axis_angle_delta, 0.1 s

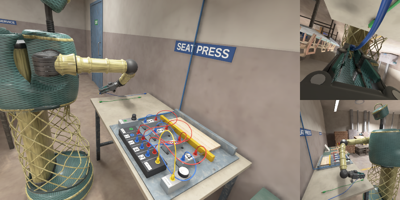R 363 265 107, -90 -25 -37, 27 -96 -1, 14. Base. Camera 370 -1215 649, 31 87 -38, 95 -28 12

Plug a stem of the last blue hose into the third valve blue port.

position: 2.6 -4.1 2.2; rotation: 0.22 -0.97 -0.01 3.4; gripper: 0.0
base: 0.0 0.0 0.0
